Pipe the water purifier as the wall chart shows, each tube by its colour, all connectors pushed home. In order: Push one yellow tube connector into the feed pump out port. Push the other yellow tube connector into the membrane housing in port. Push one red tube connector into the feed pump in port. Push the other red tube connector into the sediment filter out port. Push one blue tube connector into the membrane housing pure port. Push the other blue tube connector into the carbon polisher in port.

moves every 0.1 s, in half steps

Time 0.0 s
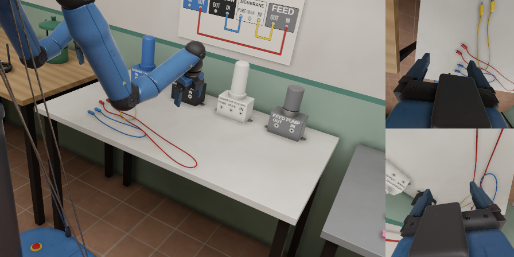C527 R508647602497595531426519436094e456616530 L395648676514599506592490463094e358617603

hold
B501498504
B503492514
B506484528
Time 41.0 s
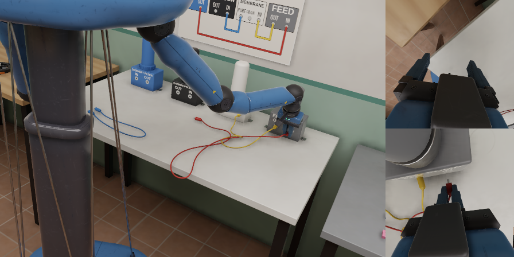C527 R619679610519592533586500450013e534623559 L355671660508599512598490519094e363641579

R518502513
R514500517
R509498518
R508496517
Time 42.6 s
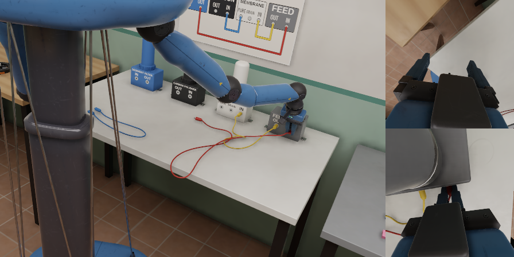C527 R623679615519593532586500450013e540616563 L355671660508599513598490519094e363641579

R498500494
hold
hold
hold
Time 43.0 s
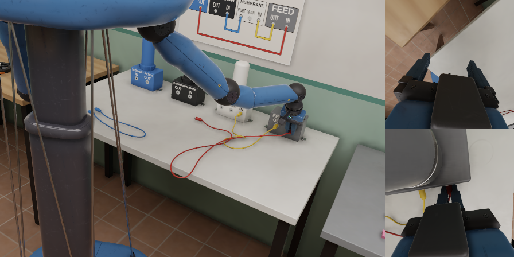C527 R623679615520592533586500450013e539618562 L355672660508599512598490519094e363641579

hold
hold
R497500497500500500518 L515496493506504501500
R499500498 L532494485511508501500
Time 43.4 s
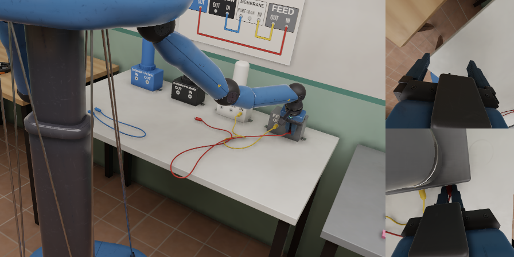C527 R623679615520592533586500450013e539618562 L358671660508599515598489517094e364642578

L557490475518516503500
L576486467524522504500
R500500500 L586484464525524506500
R501498502 L588484463526522507500
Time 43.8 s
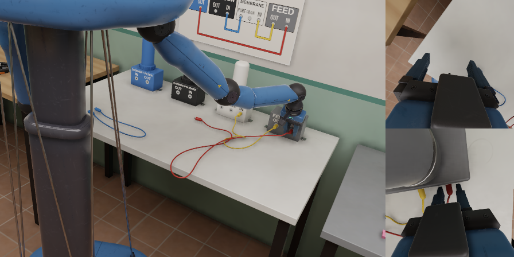C527 R623679615519592533586500450031e539618562 L374668652508595531600492499094e369646564

R497486497 L581486466523520507500
R494474489499498498500 L570488469521518507500
R492470483493484488500 L551490477512512503500
R492472481486470476500 L532494485
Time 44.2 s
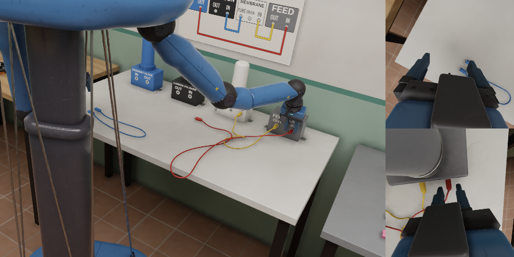C527 R622674612523592531590492457031e537620561 L388665646508590542599497488094e371648552

R490476478480464472500 L513498494
R488478476479464473500
R489480473478464476500 L500500500
R489482470475464479500
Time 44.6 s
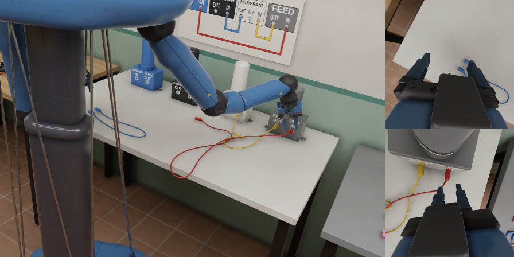C527 R619669607533591524594469487031e529628558 L389666646508591541599497488094e371648552

R489482470475466482500
R489484473477470485500
R488488479487482490500
R490490485495494497500
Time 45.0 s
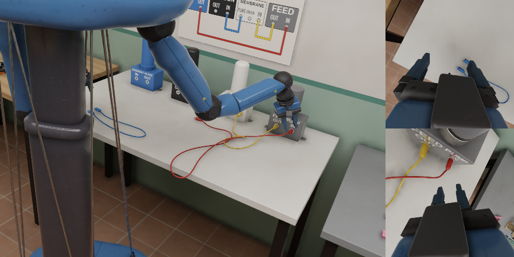C527 R617666602538591518591460508031e525631557 L389665646508591541599497488094e371648551

R495494491
hold
hold
hold
B500501500
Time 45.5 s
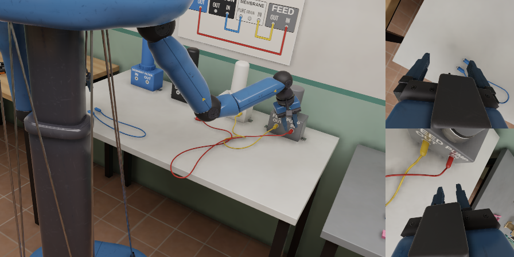C527 R616665600538591518591460508031e524632556 L389665646508591541599497488094e371648551

B502507500
B505519500
R496496501 B508533499
B510544499
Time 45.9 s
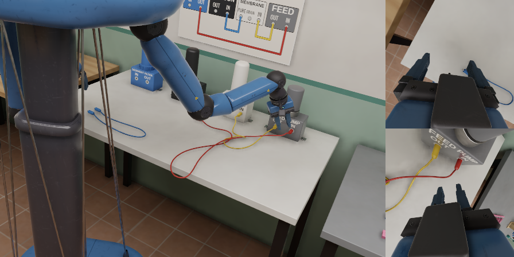C527 R608666603538591518592461508031e517632559 L380665649508591542599497488094e363648554

B512553499
B513557499
B513557499
B512554499
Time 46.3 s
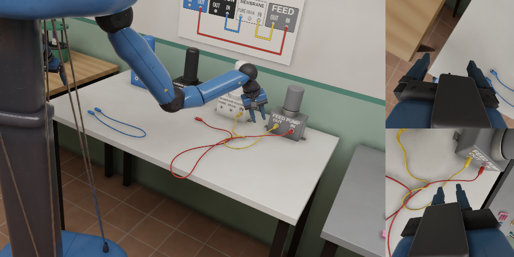C527 R582665611538591518591460508031e493632566 L355666658509591541599496487094e340648562

B511548498
B509538499
B507526500
L504498499501500502500 B503513500
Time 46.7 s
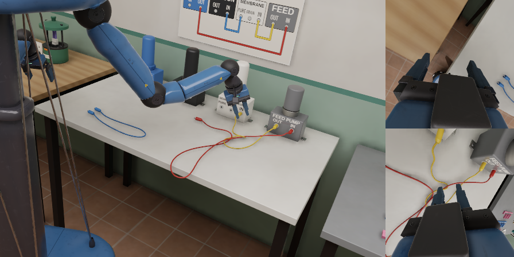C527 R567665616539590518591459508031e476632572 L340666663509591541599496487094e323648568

hold
hold
hold
hold
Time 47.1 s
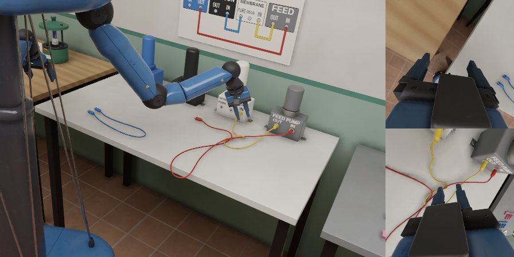C527 R569666615538591518591460508031e476632572 L342665663508590542599497487094e322648568

hold
hold
hold
L503498497
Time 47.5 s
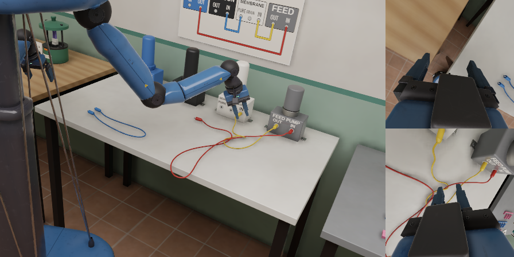C527 R568665616538591518591460508031e475632572 L341666663508590542599497487094e322648568

hold
hold
R491498508502492499500
R478498520502482496500
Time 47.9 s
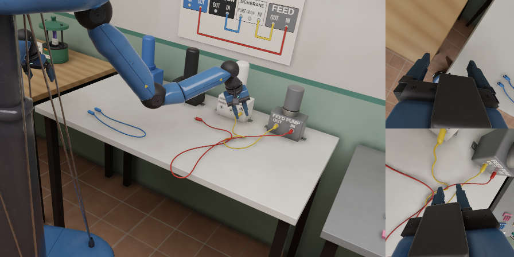C527 R567665617538590520591459511031e475632572 L341666663508590542599497487094e322648568

R458500537502466499500
R439502552498448501500
R429506559495440507500
R425510557493440513500
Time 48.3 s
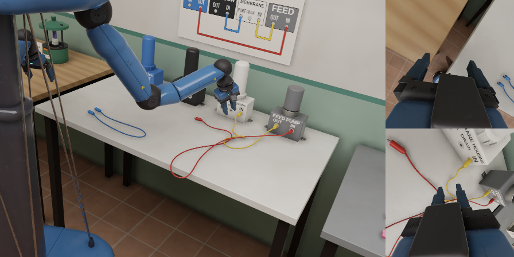C527 R553666628525592530580462546031e471634573 L341665663508590542599497487094e322648568

R428514550490442523500
R430518544488444530500
R436520538488446533500
R441524532489450537500
